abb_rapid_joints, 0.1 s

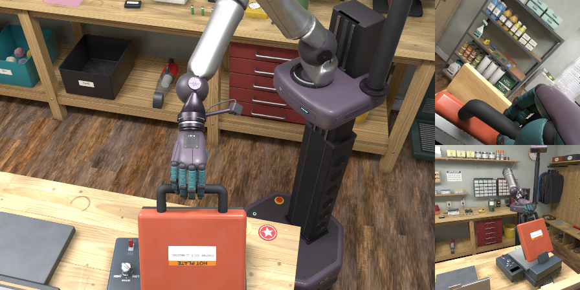R joints 19 42 46 86 35 23 -79, 639 262 403, 20 31 -93, 50 79 37, 6, tips 16 39 122, 21 59 124, 4 60 124, -13 62 122, -28 65 109. Torso joints 923. Camera 942 818 1209, -37 -58 -72, -84 54 0
MoveAbsJ [18.7,41.9,45.7,85.7,34.9,22.7,-78.7], vmax, fine, tool0;
g_MoveTo 5.9;
Set_thumb [15.7,38.6,121.8];
Set_index [21.3,59.2,124.2];
Set_middle [4.3,59.8,124.0];
Set_ring [-12.5,61.7,122.3];
Set_little [-27.9,64.8,109.3];
Set_torso [923.1];

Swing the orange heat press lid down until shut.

MoveAbsJ [33.3,48.0,57.6,96.0,37.7,16.5,-91.7], vmax, fine, tool0;
g_MoveTo 0.0;
Set_thumb [19.5,66.1,107.2];
Set_index [20.1,39.9,116.7];
Set_middle [4.8,50.4,120.5];
Set_ring [-11.6,53.8,119.4];
Set_little [-27.4,60.2,108.5];
